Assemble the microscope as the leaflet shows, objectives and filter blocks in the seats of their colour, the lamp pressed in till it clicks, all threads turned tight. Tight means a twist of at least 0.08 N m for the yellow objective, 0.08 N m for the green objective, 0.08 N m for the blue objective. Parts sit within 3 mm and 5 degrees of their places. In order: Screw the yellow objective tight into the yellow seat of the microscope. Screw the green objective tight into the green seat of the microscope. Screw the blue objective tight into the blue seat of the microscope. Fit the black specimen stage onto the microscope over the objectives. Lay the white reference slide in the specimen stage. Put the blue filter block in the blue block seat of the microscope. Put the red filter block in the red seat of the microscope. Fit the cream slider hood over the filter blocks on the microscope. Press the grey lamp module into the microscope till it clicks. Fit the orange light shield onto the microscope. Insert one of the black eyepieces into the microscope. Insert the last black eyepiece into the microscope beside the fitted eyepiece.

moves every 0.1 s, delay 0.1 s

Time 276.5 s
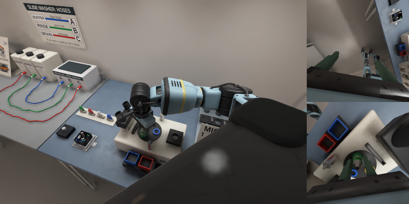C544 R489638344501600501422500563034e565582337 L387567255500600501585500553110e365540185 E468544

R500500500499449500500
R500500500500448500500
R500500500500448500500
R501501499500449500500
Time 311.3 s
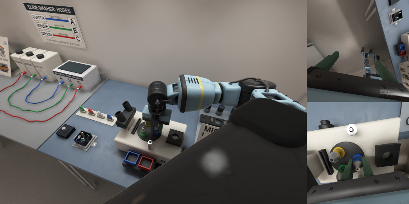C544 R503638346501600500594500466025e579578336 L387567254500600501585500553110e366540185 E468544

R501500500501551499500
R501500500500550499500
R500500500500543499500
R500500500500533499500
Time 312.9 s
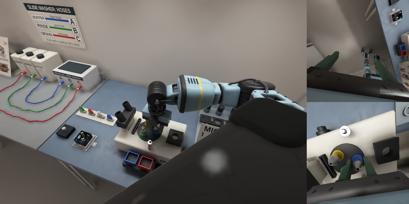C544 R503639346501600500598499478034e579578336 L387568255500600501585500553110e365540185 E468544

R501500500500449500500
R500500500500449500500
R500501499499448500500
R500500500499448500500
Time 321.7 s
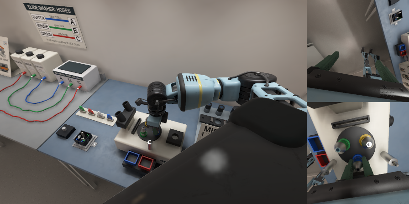C544 R503639346501600500546499589025e578574338 L387568255500600501585500553110e366540185 E468544

R501499500501552499500
R501499500500551499500e500503499
R501499499501551500500
R501499499501551499500
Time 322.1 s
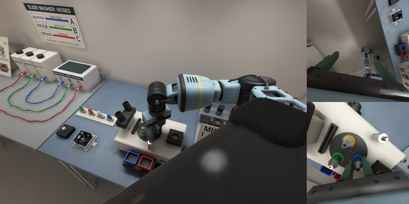C544 R503639346501600500595499532025e579576337 L387568255500600501585500553110e365540185 E468544

R501499499500551499500
R501499499500551499500
R501499499500552499500e500504499
R501499499500552499500
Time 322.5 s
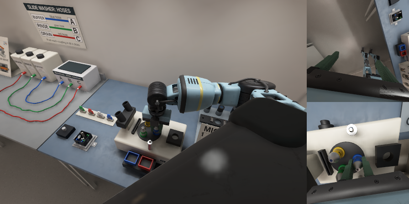C544 R503639346501600500590500457025e579578336 L387568255500600501585500553110e365540185 E468544

R501499499500551499500
R500499499500549499500
R500499500500543499500
R500499500500533499500
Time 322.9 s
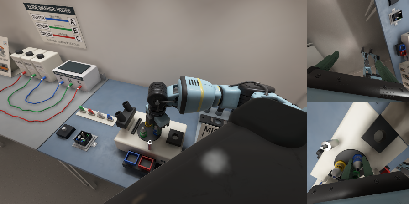C544 R503639346501600500540500408025e579581334 L387567254500600501585500553110e365540185 E468544

R500499500500518499500
R500499500500506499500
hold
hold
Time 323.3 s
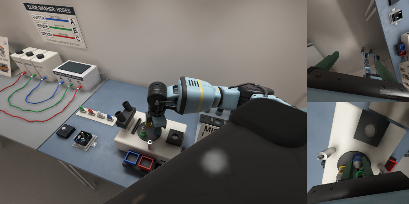C544 R503639346501600501525500403025e579582334 L387567254500600501585500553110e365540185 E468544

hold
hold
R500498500
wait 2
R500498500500488500510
R500498500500474500509
R500499499499461499500e499491504
R500501499499453499500
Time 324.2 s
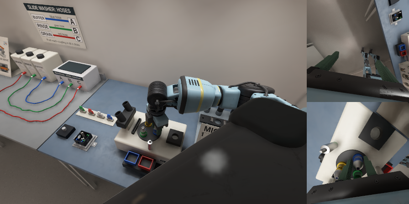C544 R503638346501600500556500417034e579580335 L387568255500600501585500553110e365540186 E468544

R500501500500450500500
R501501500500449500500
R501500500500449500500
R500500500499449500500
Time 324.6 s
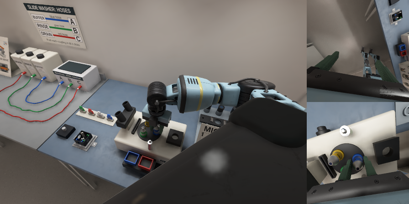C544 R503639346501600501598499478034e579578336 L387568255500600501585500553110e365540186 E468544

R500500500499448500500
R500500500500448500500
R500499500500449500500e500491503
R500499500499449500500
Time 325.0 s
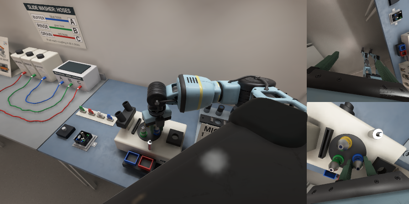C544 R503639346501600501590498544034e578576337 L387568255500600501585500553110e365540186 E468544

R500500500499449500500
R500501500500449501500
R500500501500449501500
R500499501499449500500
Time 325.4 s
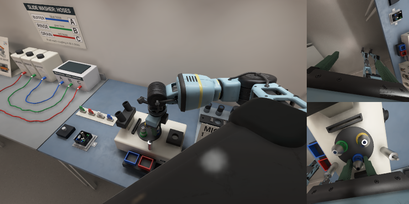C544 R503639346501600501534499594034e578573338 L387568255500600501585500553110e365540186 E468544

R500500500499449500500
R500500499500449500500e499492503
R500500500500449500500
R500500500499448500500
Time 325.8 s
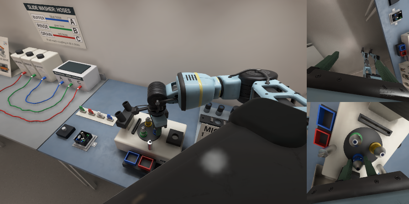C544 R503639346501600501451500587034e578570339 L387568254500600501585500553110e365540186 E468544

R500500500499448500500
R500500500500449500500
R500500500500449500500
R500499500499450500500
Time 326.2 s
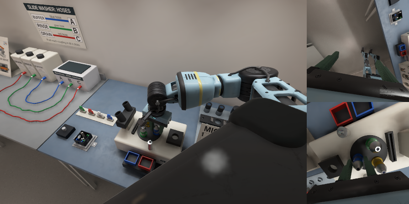C544 R503639346501600501407501538034e578569339 L387567254500600501585500553110e365540185 E468544

R500500500499457500500
R500500500500470500483
R500500500500494500500
R500500500500519500500e500498500
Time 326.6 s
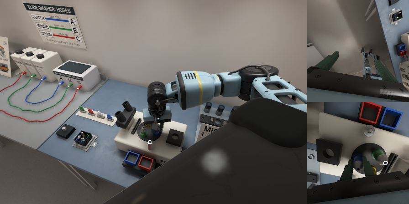C544 R503639346501600501401501488025e577568339 L387567254500600501585500553110e365540185 E468544

R501500500500538500500
R501500500500548500500
R501500500500552500500
R501500500500553499500
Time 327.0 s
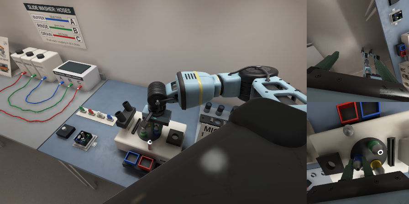C544 R503639346501600500413501550025e578569339 L387568255500600501585500553110e365540186 E468544

R501500500501553499500
R501500500501552499500
R501500500500552499500e500502500
R501500500500552500500
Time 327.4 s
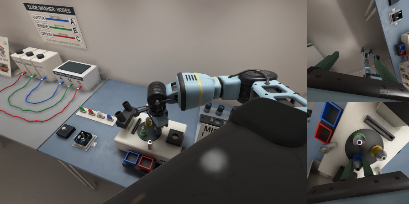C544 R503639346501600500474500597025e578571338 L387568255500600501585500553110e365540186 E468544

R501499500501552499500
R501499500501553499500
R501499500501553500500
R501499500501552500500
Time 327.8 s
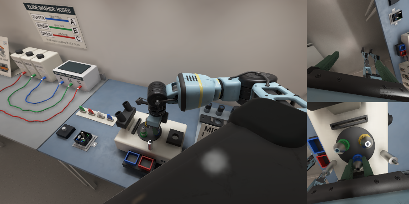C544 R503639346501600500550499587025e579574337 L387567254500600501585500553110e366540185 E468544

R501499500501552499500
R501499500501551499500e500503499
R501499500501547500500
R501499499500542499500
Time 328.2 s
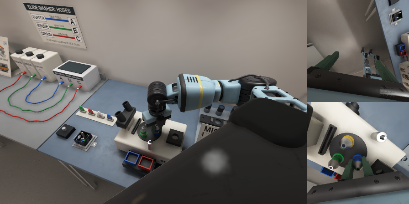C544 R503639346501600500593499538025e579575337 L387567254500600501585500553110e365540185 E468544

R501499499500535499500
R501499499501528499500
R500499501501523499500
R500499501500519499500
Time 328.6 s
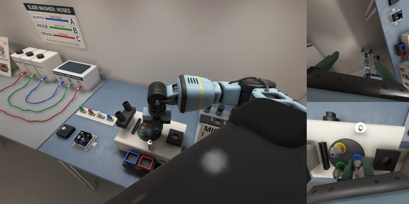C544 R503639346501600500599499487026e579578336 L387567254500600501585500553110e365540186 E468544

R501499501500515499500
R501500501501512499500
R501500501501508499500
hold
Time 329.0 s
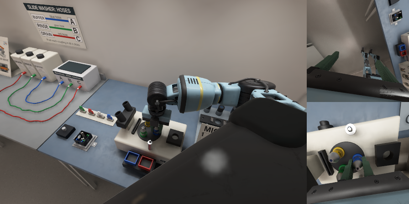C544 R503639346501600501596499471025e579578336 L387568255500600501585500553110e365540186 E468544

hold
R501500500500501500510
R501500500500501500508
hold
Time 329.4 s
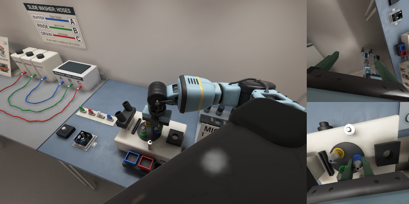C544 R503639346501600501595499470033e579578336 L387568255500600501585500553110e365540185 E468544

hold
R499498500
R499491500
R500484500
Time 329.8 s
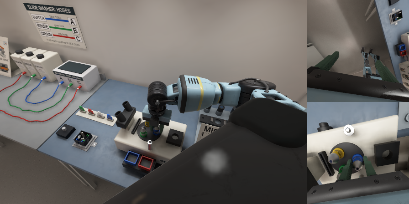C544 R503637346501600501595499470033e579578336 L387568254500600501585500553110e365540185 E468544

R500478500e500488504
R502476501
R514481508500496499500
R527491514499491500500
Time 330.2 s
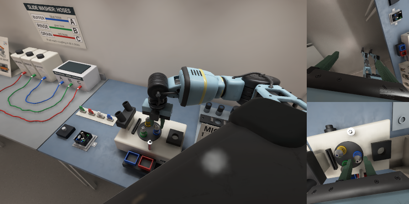C544 R506628347501600501596499472033e581573337 L387568255500600501585500553110e366540186 E468544

R535499519499483500500
R539505521500475500539
R544509524500471500500
R549512526500471500500
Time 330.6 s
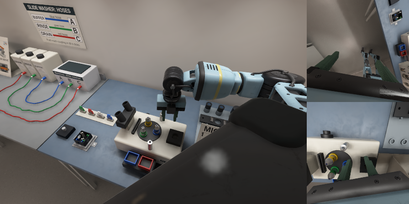C544 R522629356501600500600499505052e595568332 L387568254500600501585500553110e365540185 E468544

R552513527500471500500
R554514526500471500500
R554514523500471500500
R554515520500472501500
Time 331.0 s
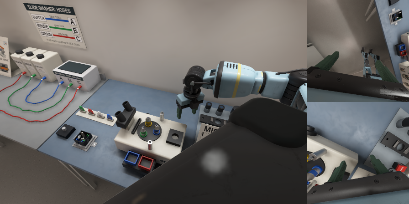C544 R545635367501600500589499546072e607564325 L387567254500600501585500553110e365540185 E468544

R556515517500473501500
R558516515500473500500
R558517511501472500500
R555517508500472500500
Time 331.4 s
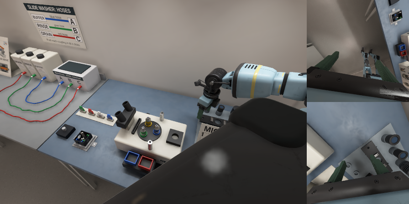C544 R570642373500600500563500577072e615559318 L387567254500600501585500553110e365540185 E468544

R547516505500474500500
R538515504500477500500
R529516503500484500500
R521517502500492500500
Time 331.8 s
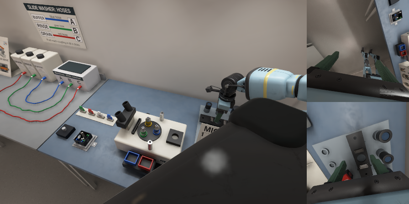C544 R586648375500600500537500593072e618558315 L387567255500600501585500553110e365540185 E468544

R511514501
R503510501
R499506500
R499504500
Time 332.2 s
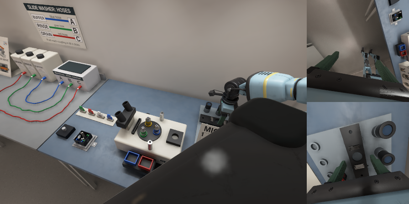C544 R590654376500600500533500594072e617560315 L387567254500600501585500553110e365540185 E468544

hold
hold
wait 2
R501509498
R501517497
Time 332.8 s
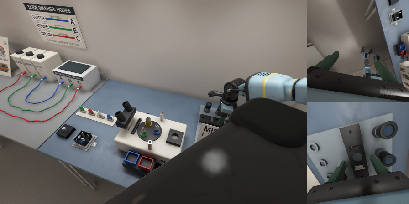C544 R590655376500600500533500594072e617560316 L387567255500600501585500553110e365540186 E468544

R500519498
R500515500500500500460
R500508500500500500460
R500502500500500500460
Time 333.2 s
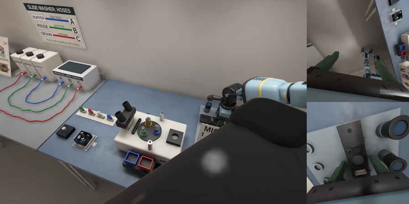C544 R591662375500600499533500594064e615564317 L387568254500600501585500553110e365540185 E468544

R500500500501500500460
R500499500501500500490
R500494500500500500490
R497487500500501500490
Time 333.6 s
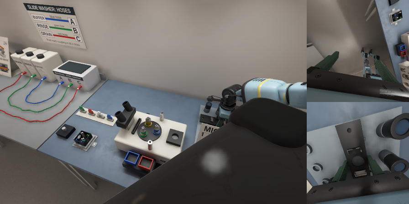C544 R591662375501600500533500594055e616563317 L387567254500600501585500553110e365540185 E468544

R487478499500505500500
R475473498500509500500
R463473497500518500500
R455475496500526500500
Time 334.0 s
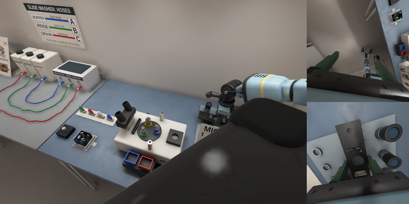C544 R585654375500600500540500592055e617560316 L387567254500600501585500553110e365540185 E468544

R448475494500528500500e490501511
R444475492499528500500e486502514
R443475489500527500500
R443476485500526500500
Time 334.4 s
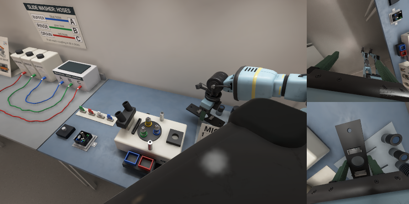C544 R560642371501600500576499565055e611561321 L387567254500600501585500553110e365540185 E468544

R444478482500528500500
R445478480500529501500
R445478477500529500500
R446479474499529500500
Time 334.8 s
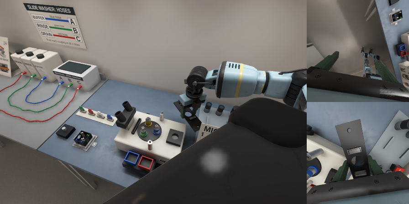C544 R539634365500600501594499534055e604564327 L387568255500600501585500553110e365540185 E468544

R448481474499530500500
R452483475500530500500e468506517
R459487478500527500500
R466491482500523500500
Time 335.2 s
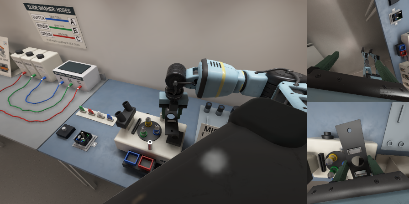C544 R517625354501600500600499491055e591568334 L387567254500600501585500553110e365540185 E468544

R472496485500516501500
R478501488500508501500
R487506493
R495508497
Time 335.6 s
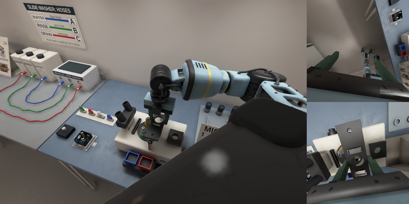C544 R503624346500600501594500467055e580572338 L387567254500600501585500553110e365540185 E468544

R500506500
R501503501
hold
hold
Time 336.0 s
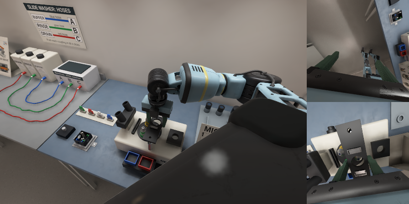C544 R503626346500600500594500467055e580572337 L387567254500600501585500553110e365540185 E468544

hold
R500500499
R500502498500500499500
R500504497
R500505498
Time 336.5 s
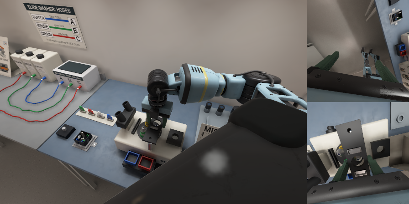C544 R503627346501600500594499467055e579573337 L387567254500600501585500553110e365540185 E468544

R500505499
R500504500
R500504500
R500505501
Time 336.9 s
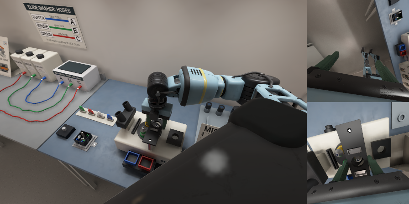C544 R503629345501600500594499467055e579574337 L387567254500600501585500553110e365540185 E468544

R500505501
R500504501
R500503500
hold
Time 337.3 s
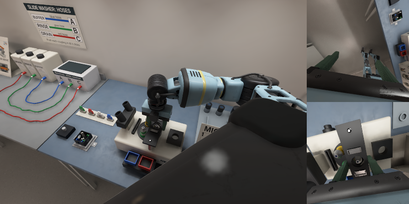C544 R503631346501600500594500467055e579575337 L387567254500600501585500553110e365540185 E468544

hold
R500499500
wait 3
R500500500500500500510
R500500500500500500508
hold
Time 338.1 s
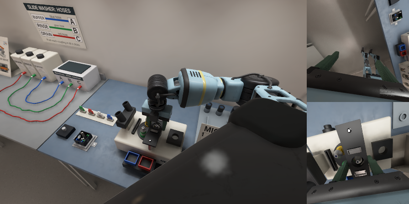C544 R503631346501600500594499467062e579575337 L387567254500600501585500553110e365540185 E468544

hold
R500496500
R500486500
R507480502
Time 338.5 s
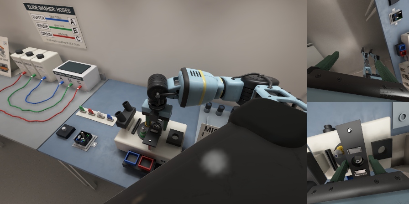C544 R503629345501600500594499467063e579574337 L387567254500600501585500553110e365540185 E468544

R523483505500498500500
R538489507500493500500
R548494509500483500500
R554498509500475500478
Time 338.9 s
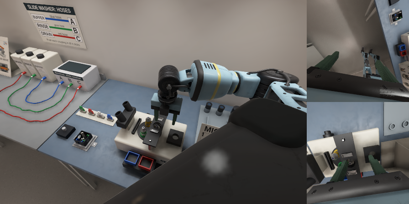C544 R517623348501600501598499479063e593568333 L387567254500600501585500553110e365540185 E468544

R558501510500474500500
R560502511500476500500
R561503510500477500500
R561504509500478500500
